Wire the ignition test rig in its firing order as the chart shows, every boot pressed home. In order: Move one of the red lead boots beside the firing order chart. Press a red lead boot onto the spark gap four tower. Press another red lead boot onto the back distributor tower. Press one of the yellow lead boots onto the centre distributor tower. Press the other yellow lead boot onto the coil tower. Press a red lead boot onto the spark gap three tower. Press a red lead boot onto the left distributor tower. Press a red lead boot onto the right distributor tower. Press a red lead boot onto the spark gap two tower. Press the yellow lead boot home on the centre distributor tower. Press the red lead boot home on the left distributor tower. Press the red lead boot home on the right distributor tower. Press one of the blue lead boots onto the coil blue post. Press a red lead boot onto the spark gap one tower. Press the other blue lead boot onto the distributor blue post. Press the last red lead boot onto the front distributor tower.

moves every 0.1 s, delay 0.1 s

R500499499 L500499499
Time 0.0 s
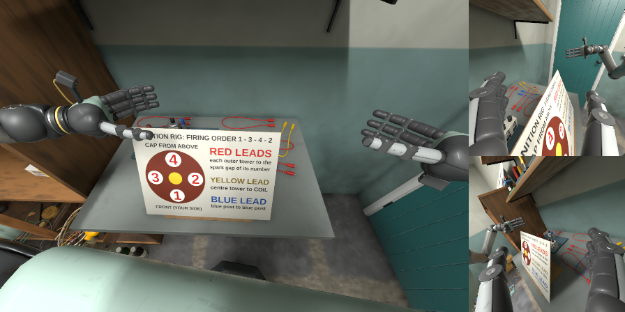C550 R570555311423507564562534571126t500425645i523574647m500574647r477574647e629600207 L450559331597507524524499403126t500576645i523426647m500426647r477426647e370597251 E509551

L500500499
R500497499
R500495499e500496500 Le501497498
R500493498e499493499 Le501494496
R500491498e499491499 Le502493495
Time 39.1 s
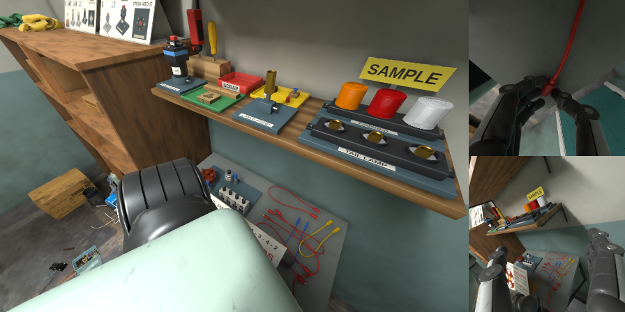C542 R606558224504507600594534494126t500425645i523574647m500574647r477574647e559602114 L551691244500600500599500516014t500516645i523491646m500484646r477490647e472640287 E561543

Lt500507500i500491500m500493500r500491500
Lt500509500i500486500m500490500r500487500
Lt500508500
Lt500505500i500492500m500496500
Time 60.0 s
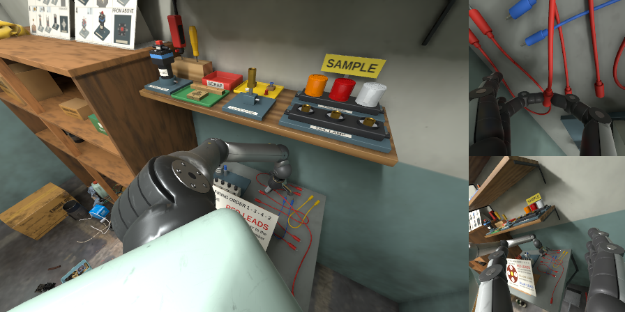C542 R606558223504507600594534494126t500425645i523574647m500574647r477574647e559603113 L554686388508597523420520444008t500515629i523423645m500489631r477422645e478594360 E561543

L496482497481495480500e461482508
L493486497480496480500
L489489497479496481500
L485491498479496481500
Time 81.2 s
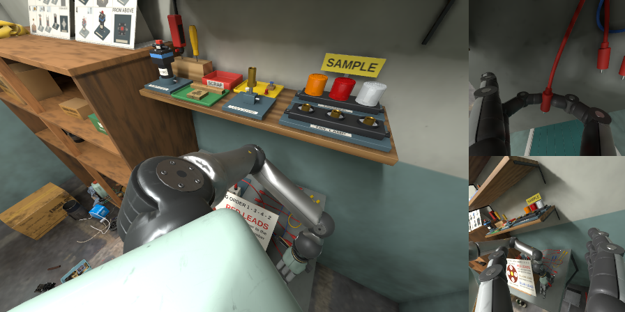C542 R606557223504507600594534494126t500425645i523574647m500574647r477574647e559602114 L557693297497600494576507565008t500514627i523413641m500488629r477411640e512595351 E561543

L517489501482484499500
L517489503480482499500
L516488506479481499500
L514488509480482499500
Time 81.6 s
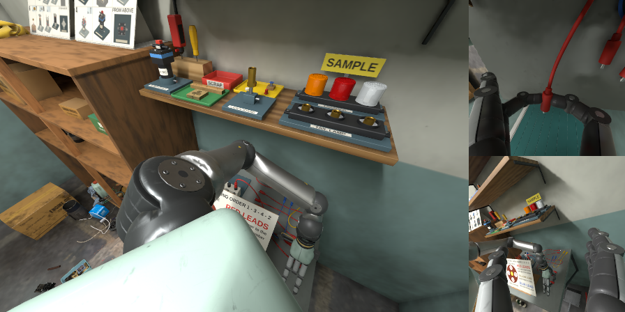C542 R606557223504507600594534494126t500425645i523574647m500574647r477574647e559602114 L565689298503594466557527578008t500514627i523413641m500488629r477411640e503594355 E561543

L511487512480482499500
L508487515480481499500
L505486518480481500500
L503484521481481500500
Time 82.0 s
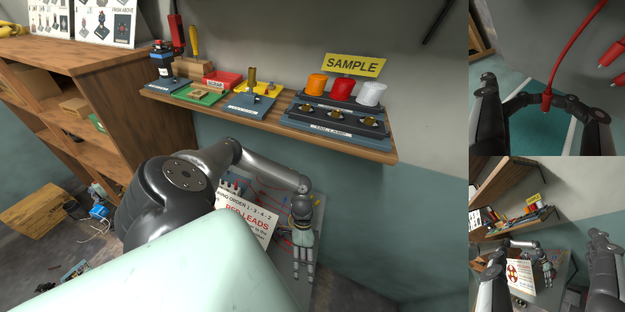C542 R606557223504507600594534494126t500425645i523574647m500574647r477574647e559602113 L570683303516580443535550579008t500514627i523413641m500488629r477411640e491594359 E561543

L501482524481480499500
L499481527481480499500
L496479530481481499500
L493477533481481500500
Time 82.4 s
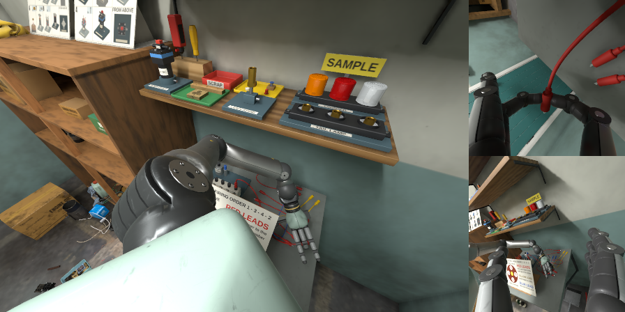C542 R606557223504507600594534494126t500425645i523574647m500574647r477574647e559602113 L571674315536562430513571569008t500514627i523413641m500488629r477411640e478593361 E561543

L490475537481480500500
L488474540481480500500
L486474541481480501500
L484475541482481501500
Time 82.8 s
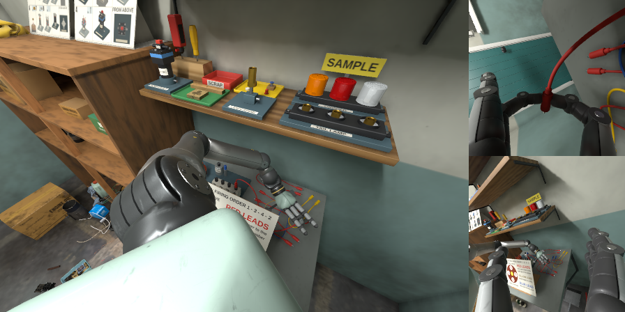C542 R606557223504507600594534494126t500425645i523574647m500574647r477574647e559602113 L566663332556543429494588548008t500514627i523413641m500488629r477411640e462589361 E561543

L483476542483483501500
L482477542483485502500
L481477541483486502500
L479478541483486501500
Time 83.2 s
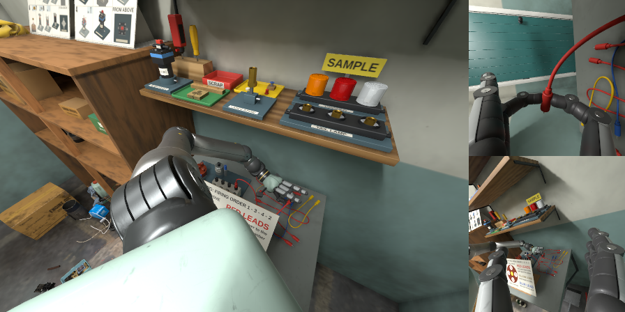C542 R606557223504507600594534494126t500425645i523574647m500574647r477574647e560602113 L559652350571527435483596522008t500514627i523413641m500488629r477411640e451585360 E561543

L476479541484487501500
L473479541484488502500
L471480539483489502500
L470483537483490501500
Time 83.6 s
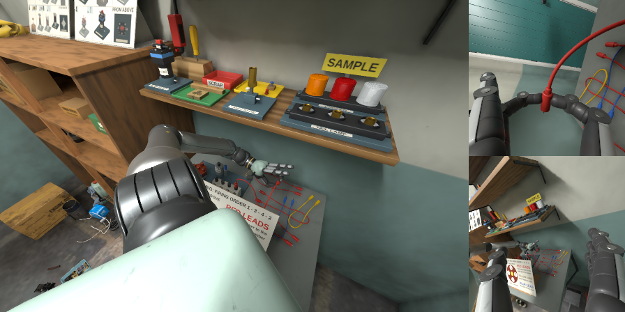C542 R606557223504507600594534494126t500425645i523574647m500574647r477574647e560602113 L549643369581515444479598495008t500514627i523413641m500488629r477411640e442582358 E561543

L467485536484490500500
L464487534484490500500
L462489532484490500500
L460491530485489500500
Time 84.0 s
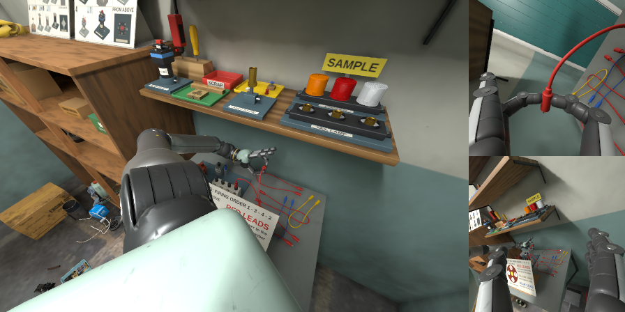C542 R606557223504507600594534494126t500425645i523574647m500574647r477574647e560602113 L534637384589503454481593469008t500514627i523413641m500488629r477411640e435584353 E561543

L458492527485488499500
L457494524484487499500
L455496523484486498500
L454496521484485498500
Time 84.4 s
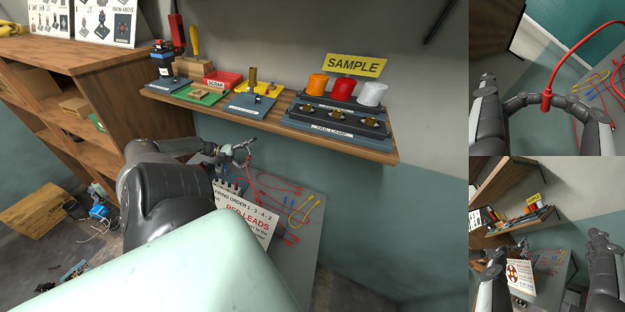C542 R606557223504507600594534494126t500425645i523574647m500574647r477574647e560602113 L515634396596494473490583445008t500514627i523413641m500488629r477411640e427589345 E561543

L453498518483484498500
L451501516483483497500
L451503515483482496500e481517466
L451505515482482496500
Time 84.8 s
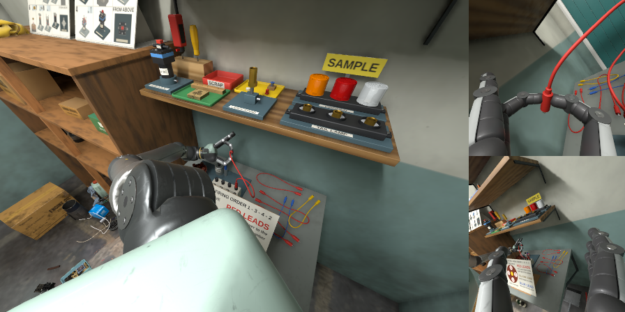C542 R606557224504507600594534494126t500425645i523574647m500574647r477574647e560602113 L495635405599487500509566426008t500514627i523413641m500488629r477411640e418596332 E561543

L452508514481481497500
L453511514480481497500
L456515513481481496500
L460518514481481495500
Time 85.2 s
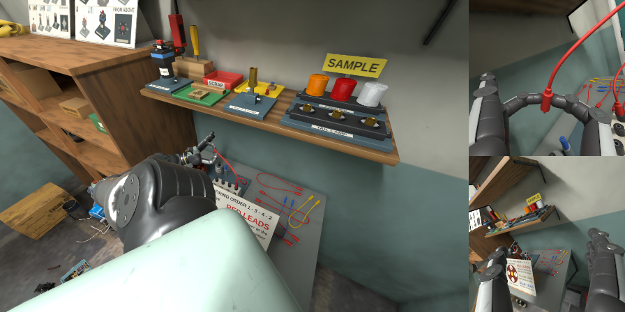C542 R606557224504507600594534494126t500425645i523574647m500574647r477574647e560602113 L474640413594486531534542416008t500514627i523413641m500488629r477411640e414603318 E561543

L464522515481482495500
L469526517482483496500
L475528516483484496500
L481528515484486496500
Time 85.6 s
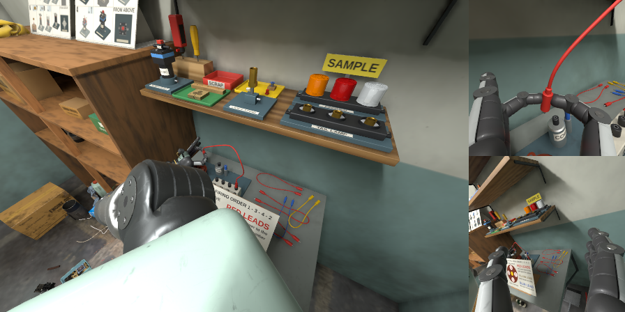C542 R606557224504507600594534494126t500425645i523574647m500574647r477574647e560602113 L460651420582492557557516419008t500513627i523413641m500488629r477411640e417610312 E561543

L486527513486488496500
L491523512488490497500
L494520509490492498500
L496517507492493498500i500499499m500524483
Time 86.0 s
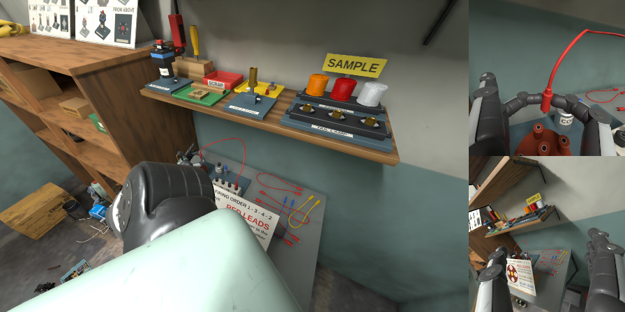C542 R606557224504507600594534494126t500425645i523574647m500574647r477574647e560602113 L455662426573500569569498427008t500513627i523413641m500488629r477411640e422615312 E561543

L498512505494495499500
L499507503496497500500
L499502502
hold
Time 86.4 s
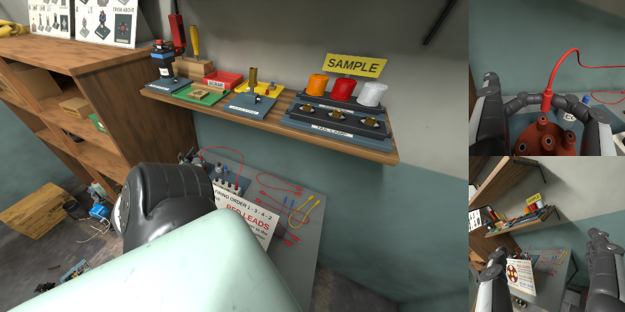C542 R606557224504507600594534494126t500425645i523574647m500574647r477574647e560602113 L454666428569504572572493431008t500513627i523416643m500488629r477411640e424616312 E561543

hold
L500499499
hold
hold
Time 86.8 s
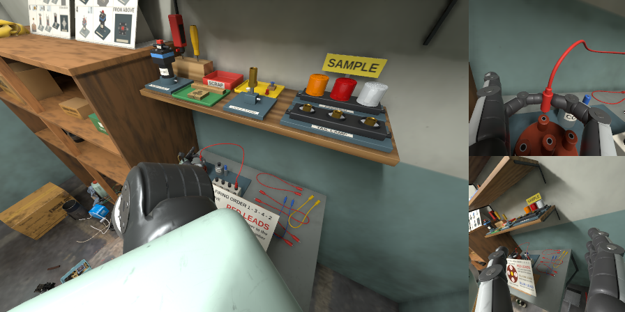C542 R606557224504507600594534494126t500425645i523574647m500574647r477574647e560602113 L454666428569504572572493431008t500514627i523416643m500488629r477411640e424616312 E561543

L500499499
L501499499
hold
L500499499
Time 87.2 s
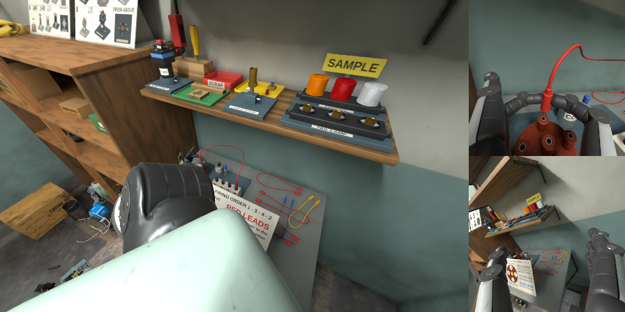C542 R606557224504507600594534494126t500425645i523574647m500574647r477574647e560602113 L455666428569504572572493431008t500514627i523416643m500488629r477411640e424616312 E561543

hold
hold
hold
hold
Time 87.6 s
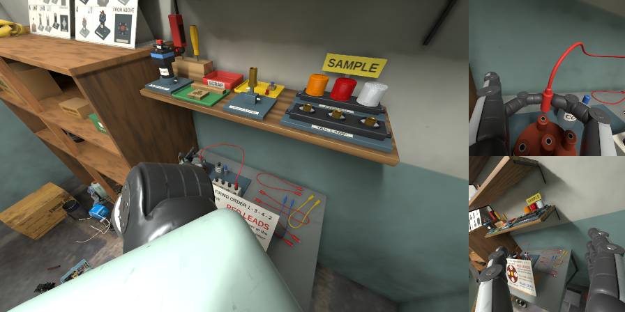C542 R606557224504507600594534494126t500425645i523574647m500574647r477574647e560602113 L455666428569504572572493431008t500514627i523416643m500488629r477411640e424616312 E561543

hold
hold
L500501500497500503500
L501502500493500506500
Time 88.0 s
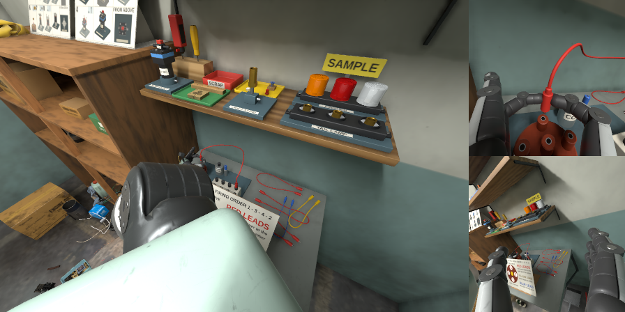C542 R606557224504507600594534494126t500425645i523574647m500574647r477574647e560602113 L455666428569506572572493431008t500514627i523416643m500488629r477411640e424616312 E561543

L501503500492499507500
L500503500493499507500
L500502500495500505500
hold
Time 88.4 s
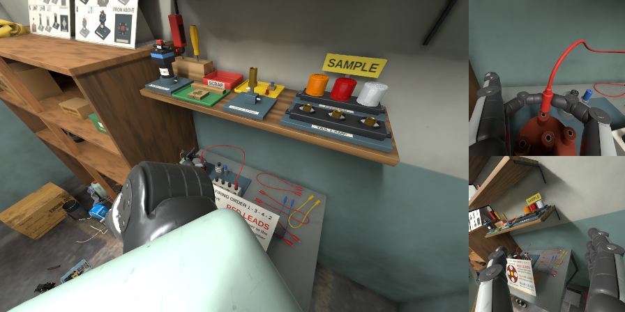C542 R606557224504507600594534494126t500425645i523574647m500574647r477574647e560602114 L455668428567520571574493433008t500513627i523416643m500488629r477411640e421615310 E561543

hold
hold
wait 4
L499500499
L499501499
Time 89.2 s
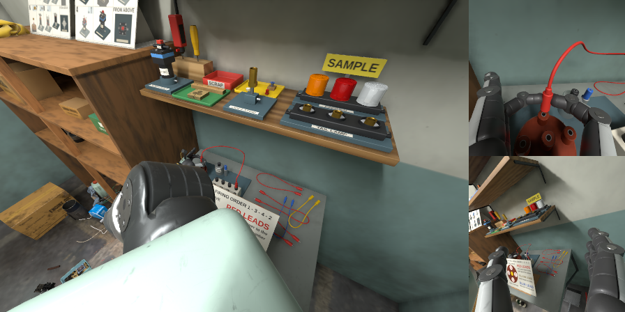C542 R606557224504507600594534494126t500425645i523574647m500574647r477574647e560602113 L455668428567520571574493433008t500514627i523416643m500488629r477411640e421615310 E561543

L500502500
L501502500
L501503500
L500503500
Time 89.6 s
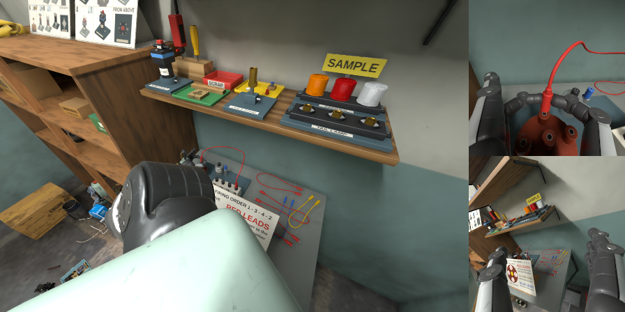C542 R606557224504507600594534494126t500425645i523574647m500574647r477574647e560602113 L455669428567520571573493433008t500514627i523416643m500488629r477411640e422615310 E561543

L500503500
L499503499
L499503499
L499504499
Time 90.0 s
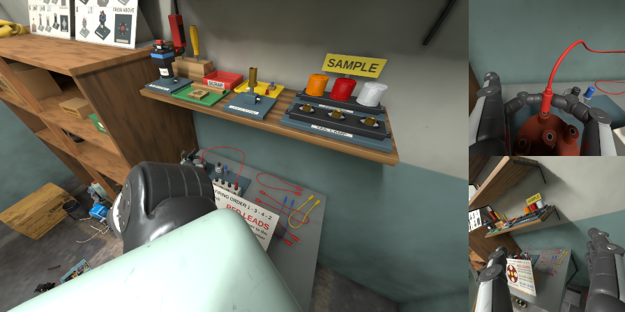C542 R606557224504507600594534494126t500425645i523574647m500574647r477574647e560602114 L455670429567520571573493433008t500514627i523416643m500488629r477411640e422615311 E561543

hold
hold
hold
hold
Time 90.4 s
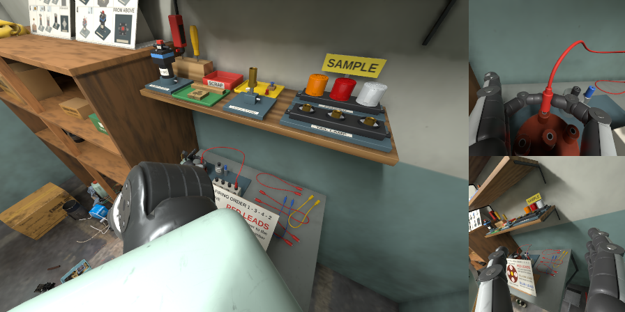C542 R606557224504507600594534494126t500425645i523574647m500574647r477574647e560602114 L455670429567520571573493432008t500514627i523416643m500488629r477411640e422615312 E561543

L498503498499500501500
L497503497498500502500
L496503496497500502500
L496503496496500503500
L496503496496500503500e492495495
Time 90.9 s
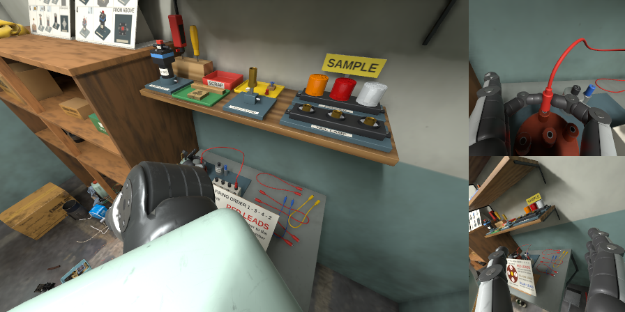C542 R606557224504507600594534494126t500425645i523574647m500574647r477574647e560602114 L455670428567524570573493433008t500514627i523416643m500488629r477411640e420614311 E561543

L495503495497500503500
hold
hold
L498503498
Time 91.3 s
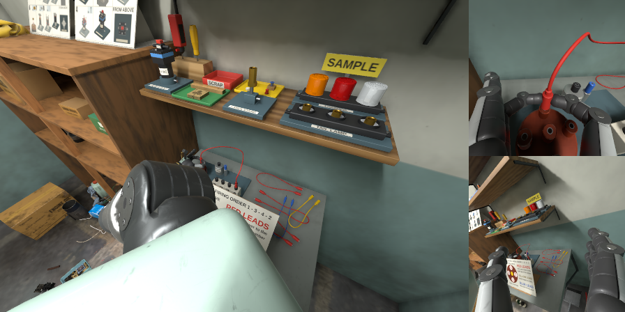C542 R606557224504507600594534494126t500425645i523574647m500574647r477574647e560602114 L454670428566528570574494433008t500514627i523416643m500488629r477411640e418613310 E561543

L499503499
L499503499
hold
hold
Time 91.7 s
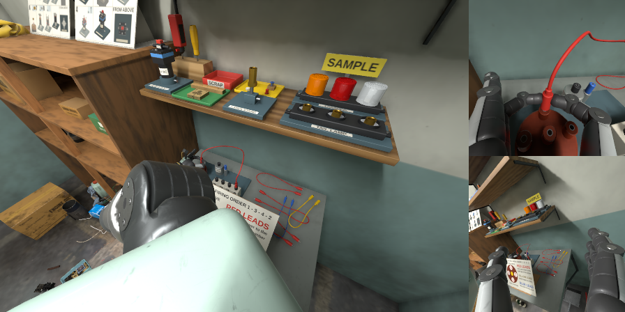C542 R606557224504507600594534494126t500425645i523574647m500574647r477574647e560602114 L455670428566528570574494433008t500514627i523416643m500488629r477411640e419613310 E561543

hold
hold
L497503497
L496503496
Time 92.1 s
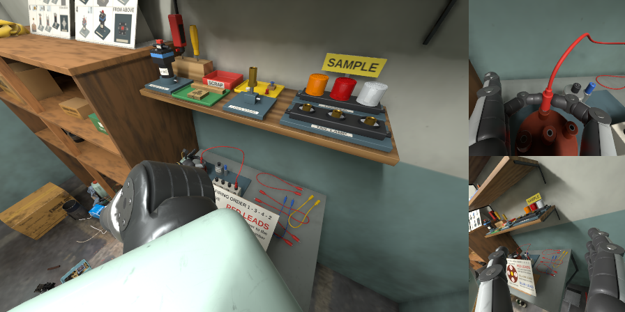C542 R606557224504507600594534494126t500425645i523574647m500574647r477574647e560602114 L455670428566528570574494433008t500514627i523416643m500488629r477411640e419613310 E561543

L495502495
L495502495
L495503495
hold
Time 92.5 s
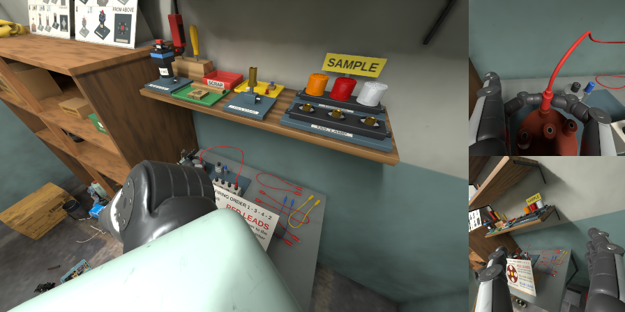C542 R606557224504507600594534494126t500425645i523574647m500574647r477574647e560602113 L454670427566528570574494433008t500514627i523416643m500488630r477411640e418613309 E561543

hold
hold
L497502497
L498502498
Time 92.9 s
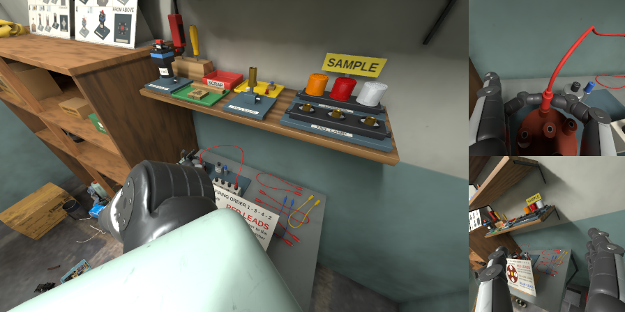C542 R606557224504507600594534494126t500425645i523574647m500574647r477574647e560602113 L454670427566528570574494433008t500513627i523416643m500488630r477411640e418613309 E561543

hold
hold
hold
hold
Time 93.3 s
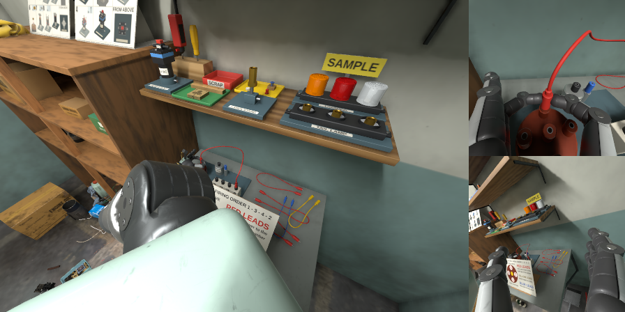C542 R606557224504507600594534494126t500425645i523574647m500574647r477574647e560602113 L454670427566528570574494433008t500513627i523416643m500488630r477411640e419613309 E561543

hold
L498503498498499501500
L498504498496499503500
L497507497497500503500
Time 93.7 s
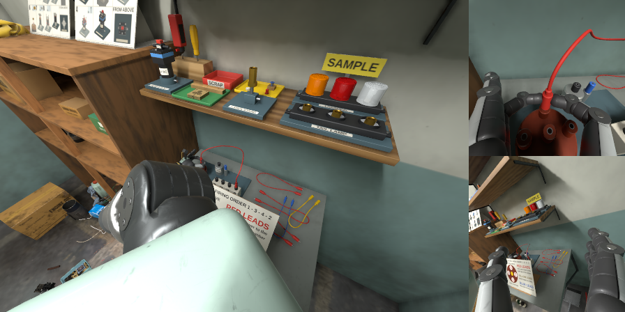C542 R606557224504507600594534494126t500425645i523574647m500574647r477574647e560602113 L454671428565530569574494433008t500513627i523416643m500488630r477411640e418613309 E561543

L497511497498500502500
L497514497
L496516496
L496516496
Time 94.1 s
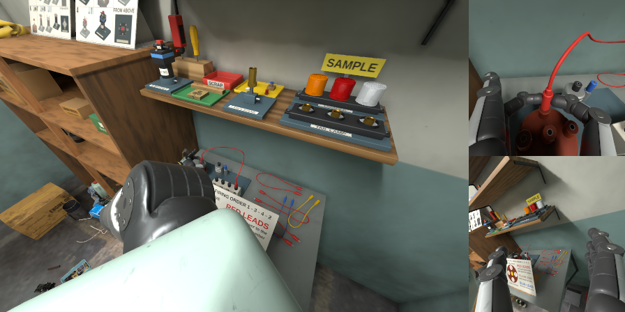C542 R606557224504507600594534494126t500425645i523574647m500574647r477574647e560602115 L455671429565531569574495433008t500513627i523416643m500488629r477411640e419612312 E561543

L495516496497500501500
hold
hold
hold
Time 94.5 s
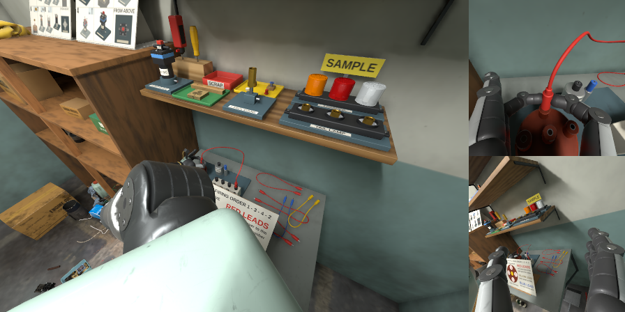C542 R606557224504507600594534494126t500425645i523574647m500574647r477574647e560602115 L455671429565532569574495433008t500513627i523416643m500488629r477411640e418612313 E561543

L495518496
L495519496
L495519495
hold
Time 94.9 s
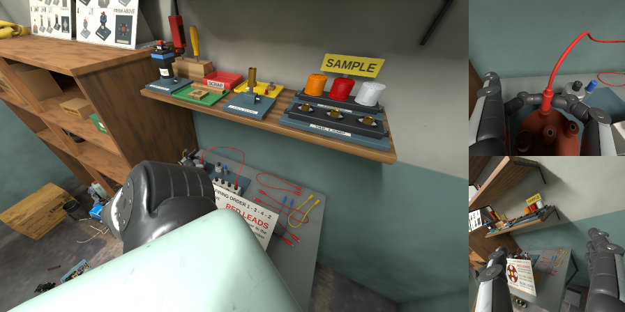C542 R606557224504507600594534494126t500425645i523574647m500574647r477574647e560602115 L455672430565532569574495433008t500513627i523416643m500488629r477411640e419612314 E561543

hold
hold
L495521495
L495523495
hold
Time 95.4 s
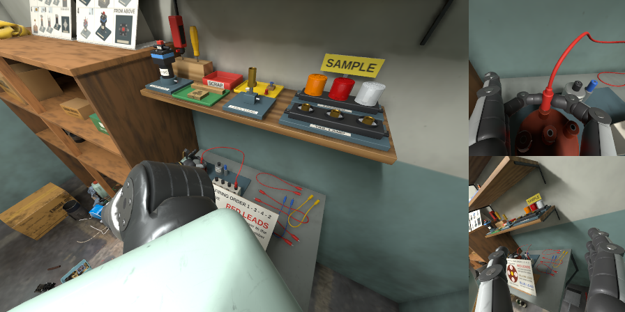C542 R606557224504507600594534494126t500425645i523574647m500574647r477574647e560602115 L455672430565531569574495432008t500513627i523416643m500488629r477411640e419612314 E561543

hold
hold
hold
L494512495498499500500
L494503495498499499500
